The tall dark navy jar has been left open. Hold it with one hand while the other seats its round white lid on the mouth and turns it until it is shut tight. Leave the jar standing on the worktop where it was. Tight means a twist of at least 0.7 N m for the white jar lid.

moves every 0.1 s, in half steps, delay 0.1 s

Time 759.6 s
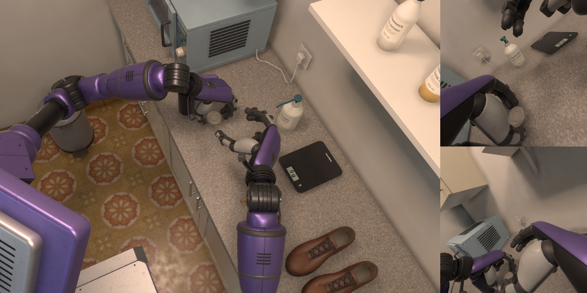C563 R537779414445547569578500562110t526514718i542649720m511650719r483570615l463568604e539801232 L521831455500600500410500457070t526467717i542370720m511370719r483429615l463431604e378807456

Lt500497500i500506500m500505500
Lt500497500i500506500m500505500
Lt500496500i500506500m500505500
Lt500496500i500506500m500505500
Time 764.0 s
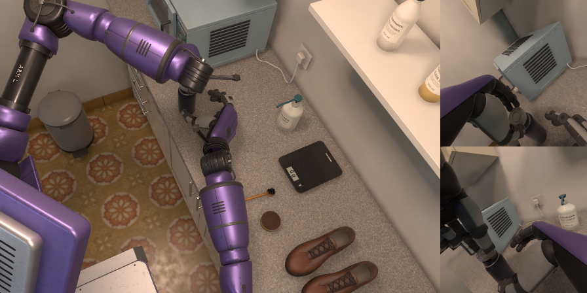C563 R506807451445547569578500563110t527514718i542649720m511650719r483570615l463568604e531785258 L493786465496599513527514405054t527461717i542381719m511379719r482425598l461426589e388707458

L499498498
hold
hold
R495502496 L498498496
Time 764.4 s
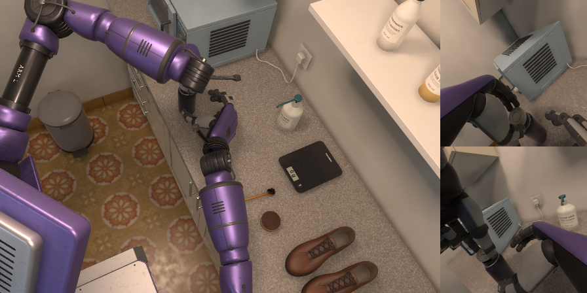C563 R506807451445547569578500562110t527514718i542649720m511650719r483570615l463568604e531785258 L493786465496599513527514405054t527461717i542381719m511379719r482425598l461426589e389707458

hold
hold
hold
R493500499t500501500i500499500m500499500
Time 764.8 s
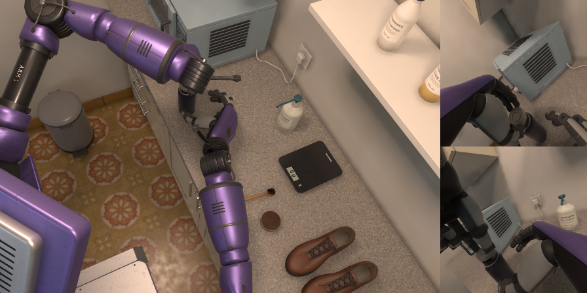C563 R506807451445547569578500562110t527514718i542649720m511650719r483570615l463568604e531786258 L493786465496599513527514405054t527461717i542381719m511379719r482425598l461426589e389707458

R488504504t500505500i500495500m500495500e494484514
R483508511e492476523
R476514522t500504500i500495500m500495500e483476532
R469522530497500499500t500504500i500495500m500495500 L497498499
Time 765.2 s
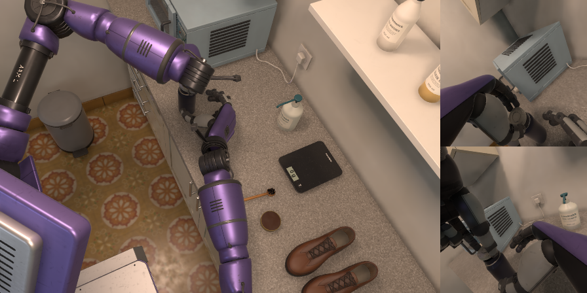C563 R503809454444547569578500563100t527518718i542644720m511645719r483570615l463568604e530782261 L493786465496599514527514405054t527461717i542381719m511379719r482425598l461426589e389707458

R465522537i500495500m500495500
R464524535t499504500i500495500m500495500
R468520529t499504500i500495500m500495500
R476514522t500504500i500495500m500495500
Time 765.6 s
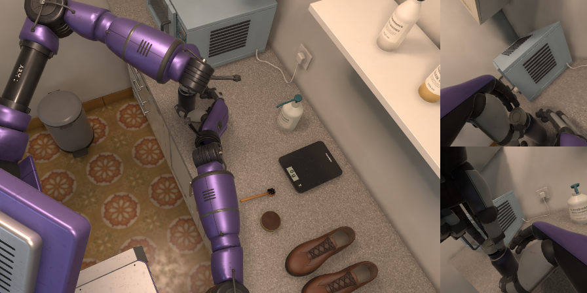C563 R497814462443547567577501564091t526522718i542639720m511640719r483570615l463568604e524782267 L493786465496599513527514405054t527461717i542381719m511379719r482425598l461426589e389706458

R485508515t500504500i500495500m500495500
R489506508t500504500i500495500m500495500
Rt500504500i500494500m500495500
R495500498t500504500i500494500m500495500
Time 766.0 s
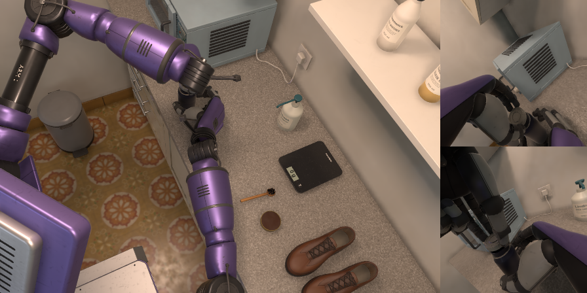C563 R494816465444547568578501563078t526528718i542631720m511632719r483570615l463568604e519785272 L493786465496599513527514405054t527461717i542381719m511379719r482425598l461426589e389706458

Rt500505500i500494500m501495500e496490509
Rt500505500i500494500m501495500
Rt500501500i500499500m500495500
Rm500495500
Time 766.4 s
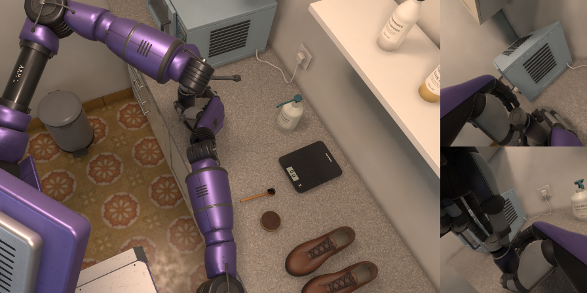C563 R494816465445547569578500563069t526531718i542626720m511626719r483570615l463568604e519784272 L493786465496599513527514405054t527461717i542381719m511379719r482425598l461426589e389707458

Rt500502500i499498500m500499500
Rt501516498i499491499m500495498r500500498l501501498
R494502497t502531494i498485497m499489496r500500495l501501495
Rt503540491i498481495m499483494r500500495
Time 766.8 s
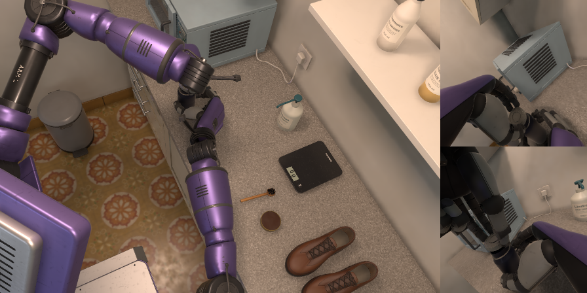C563 R494816465445547569578500563066t526533718i542625720m511624719r483570613l463569602e519784272 L493786465496599513527514405054t527461717i542381719m511379719r482425598l461426589e389707458

R495502496r500500495l501501496
Rt503539491i498479495m499482494r500501495l501501496
Rr500501495l501501496
Rr499501495l501501496
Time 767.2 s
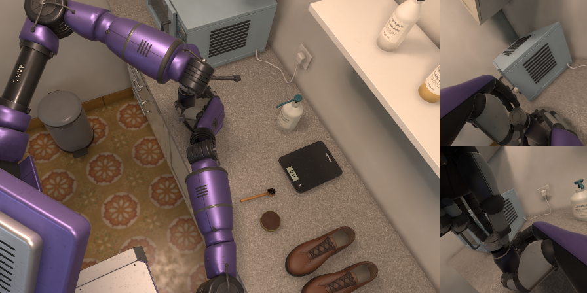C563 R494816465445547569578500563065t526533718i542625719m511624719r483571607l463570597e519785272 L493786465496599513527514405054t527461717i542381719m511379719r482425598l461426589e389707458

Rr499501495l500501496
L496502497
Rr500501496l500501496 L495506496e523498492
L496510497e521488489
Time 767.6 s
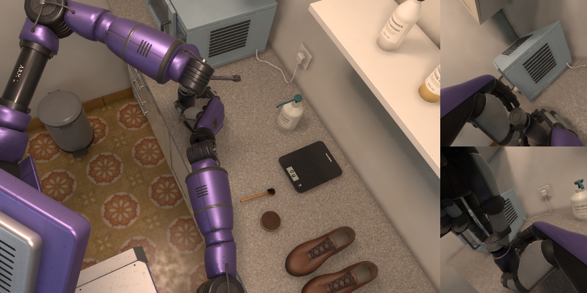C563 R494816465445547569578500563065t526533718i542625719m511624719r483572601l462572592e519785272 L493787465496599513527514405054t527461717i542381719m511379719r482425598l461426589e389706458

Rr500502497l500501497 L497508499e523488488
L499508498499500498500e525498491
Rt502539491r499503499l500501499 L497508499
L496504502
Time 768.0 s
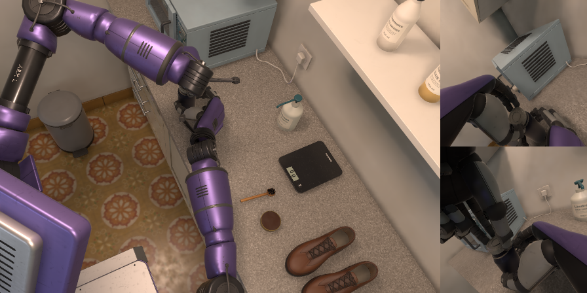C563 R494816465445547569578500563065t526533718i542625719m511624719r483573598l462573589e519785272 L493790465497599513527514405054t527461717i542381719m511379719r482425598l461426589e388704457

L496502502
L496500505
L497500506
L495500507495500498500
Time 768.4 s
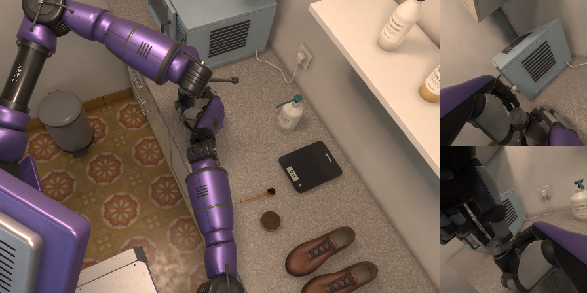C563 R494816465445547569578500563065t526533718i542625719m511624719r482575598l461573589e519785272 L493790466497599513527513405054t527461718i542382719m511379719r482425598l461426589e388705457

L495500507489500497500
L495502507486500496500
L494504506486500494500
L496506502488500495500
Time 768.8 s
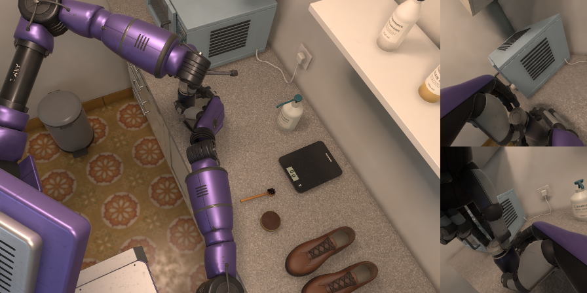C563 R494816465445547569578500563065t526533718i542625719m511624719r482575598l461573589e519785272 L493791467499600505527505404054t527461718i542382719m511379719r482425598l461426589e385706459

L496506502494500497500
L497504499497500499500
L498504496
hold
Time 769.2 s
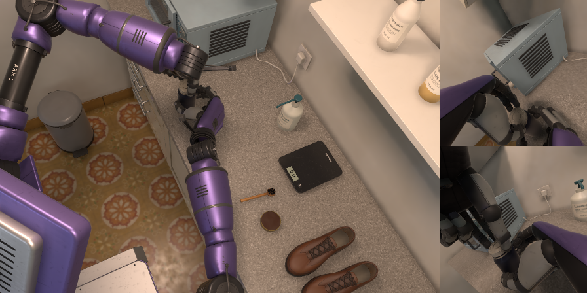C563 R494816465445547569578500563065t526533718i542625719m511624719r482575598l461573589e519785272 L493793467500600499527499404054t527461718i542382719m511379719r482425598l461426589e381709460

L497502499
hold
hold
L497502499500510500500t503463490i496518495m500517494
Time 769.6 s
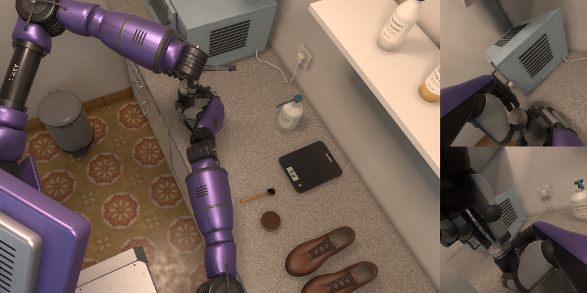C563 R494816465445547569578500563065t526533718i542625719m511624719r482575598l461573589e519785272 L493793467500600500527499404054t527461718i542382719m511379719r482425598l461426589e381709460

L499500498500530500500
L497498499502548499500
L496498497502556499500
L496498497501558497500
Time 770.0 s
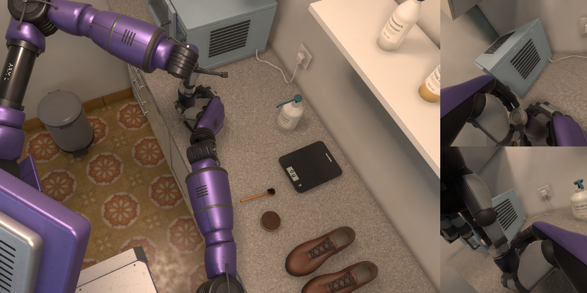C563 R494816465445547569578500563065t526533718i542624719m511624719r482575598l461573589e519785272 L493793467499600500501500400054t527461717i541381719m511379719r482425598l461426589e375711462

L496498497501558497500
L495498498500558496500
L496498497500558496500
L497498499500558496500
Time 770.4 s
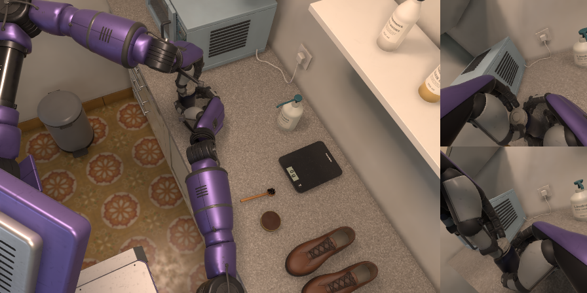C563 R494816465445547569578500563065t526533718i542624719m511624719r482575598l461573589e519785272 L493793466498600500457499410054t528461718i541381719m511379719r482425598l461426589e359718466

L497498499500558496500
L496498500499556494500t501463490
R494502497500498500500 L493498499497556495500
L495498498497558495500
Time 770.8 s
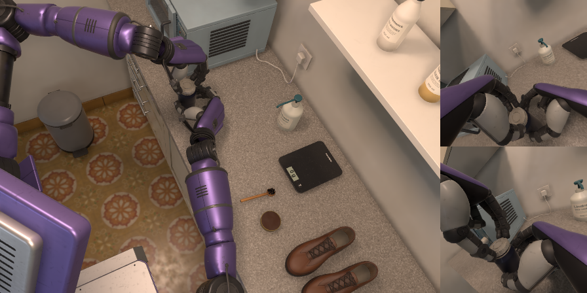C563 R494816465445547569578500563065t526533718i542624719m511624719r482575598l461573589e519785272 L493793466497600501422498438054t527461717i541381719m511379719r482425598l461426589e346727468

L496498500499558494500
L496498500499556494500
L496498500497554495500
L496498502497556495500
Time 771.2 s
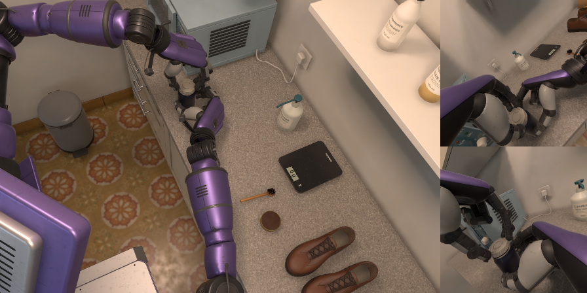C563 R494816465445547569578500563065t526533718i542625719m511624719r482575598l461573589e519785272 L493793466498600501401498484054t527461717i541382719m511379719r482425598l461426589e338734468

L496498502497556495500
L496498500498554496500
L497498499498554496500
L498500501499556498500
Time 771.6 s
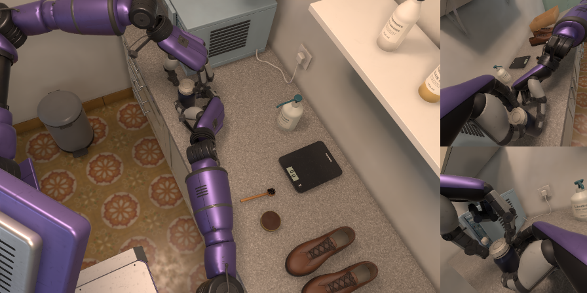C563 R494816465445547569578500563065t526533718i542625719m511624719r482575598l461573589e519785272 L492793466500600501403499524054t527461717i541382719m511379719r482425598l461426589e339736469

L498500501497556499500
L500500500498552501500
L499498498498542501500
L499498498501522502500
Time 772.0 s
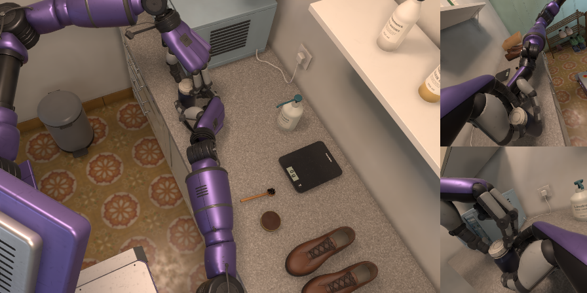C563 R495816465445547569578500563065t527533718i542625719m511624719r482575598l461573589e519785272 L492793466501600500423501564054t527461717i541382719m511379719r482425598l461426589e351736470

Rt500539491m500483495r500501499
hold
hold
L500498500499498498500t501476494i499511497m500511496
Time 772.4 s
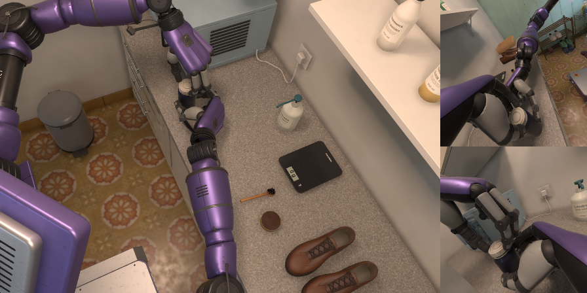C563 R495816465445547569578500563065t526534718i542625719m511624719r483575598l461573589e519785272 L492793466500600501425500566054t527461717i541382719m511379719r482425598l461426589e353736470

L500500500499496498500t500494499i500503499m500503499
L500500500500492500500t500501500i500499500m500499500l500500501
L501500502500486500500t500502500i499498500m500498500l500500501
L499500503499472498500t500503500i499497500m500497500l501500500e497496499
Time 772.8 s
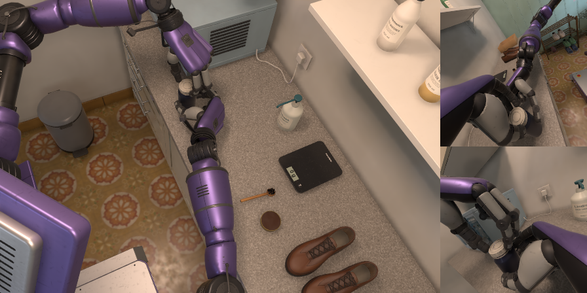C563 R495816465444547568578501563065t526534718i542625719m511624719r483575598l461573589e520784272 L493793466499600500421499561059t527463718i542379719m511377719r482425598l460426589e351736470

L496500502499456498500t500504500i499494500m500494500r500501502l501501501
L495498498501448497500t500507500i500489500m500492500r501504505l501503506
L496496497501444497500t500503500r500502505l502504509
L498496496501444497500i500496500r500503511l501501505
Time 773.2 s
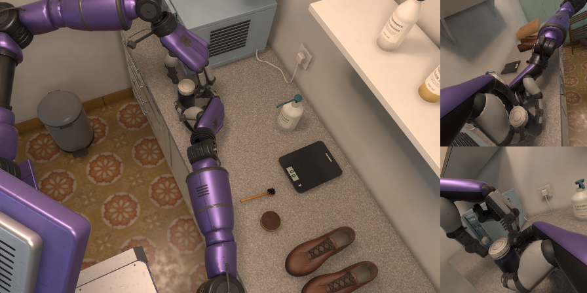C563 R494816465444547568577500563065t526534718i542625719m511624719r483575598l461573589e520784272 L493793467499600500403499526074t527469718i541368719m511369719r483428603l461430595e341737469

L498498496501444497500l502503506
L498498496503446496500i500501500r500501504l502502505e502490499
L496496497504446498500r500500504l502502505
L498496496502446499500r500500504l501500503
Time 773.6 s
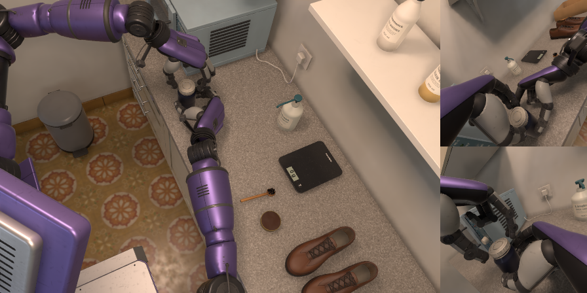C563 R494816465444547568577500563065t525534718i542624719m511624719r483575598l461573589e520784272 L493793467500600499402500481074t527469717i541368719m511368719r483429611l463432602e336736468

L498498496501446502500l500499503
L498500496501446502500r500500502
L498500496502444504500
L498500496502438504500r500500501
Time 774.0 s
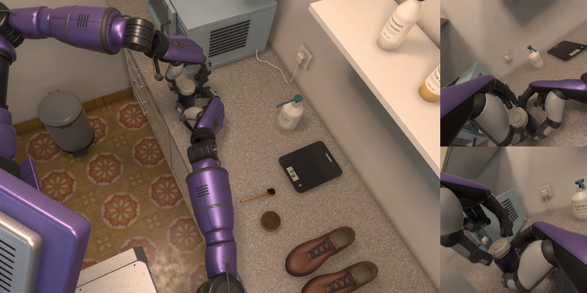C563 R494816465444547568577500563065t525534718i542624719m511624719r483575598l461573589e520784272 L493793467502600499420501440074t527468717i541368719m511368719r483430615l462432604e340734468

L499500498503434505500
L499500498501428506500e621450497
L499498498501422506500
Rt502539491 L499498498500418509500e652444483
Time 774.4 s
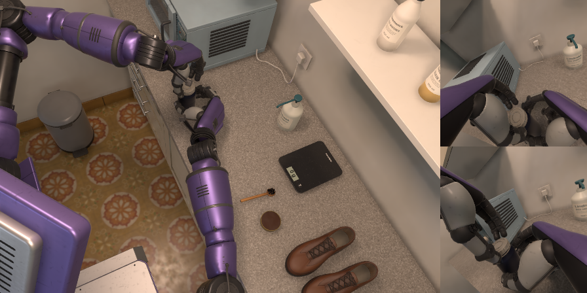C563 R494816465444547568577500563065t526533718i542624719m511624719r483575598l461573589e520784272 L493794467504600499459501409074t527468717i541368719m511368719r483430616l462431605e351729469

L500500496500416509500
L500498496501428511500e646462472
L499500494501446511500e619456468
L498498496502470508500
